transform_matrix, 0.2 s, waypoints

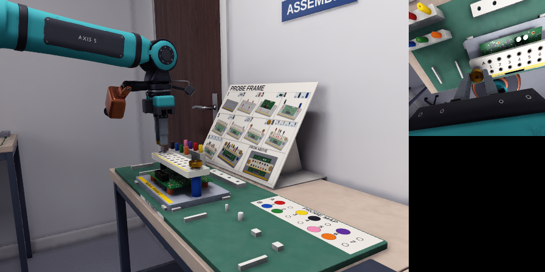R 524 65 122, 0 0 -100, -11 -99 0, 27. Camera 178 -729 265, 51 84 -16, 85 -52 -3
matrix: 0.994 -0.108 -0.001 0.524 -0.108 -0.994 0.003 0.065 -0.002 -0.003 -1.000 0.122; gripper: 0.027

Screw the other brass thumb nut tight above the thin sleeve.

matrix: 0.994 -0.108 -0.001 0.523 -0.108 -0.994 0.003 0.065 -0.001 -0.003 -1.000 0.109; gripper: 0.000
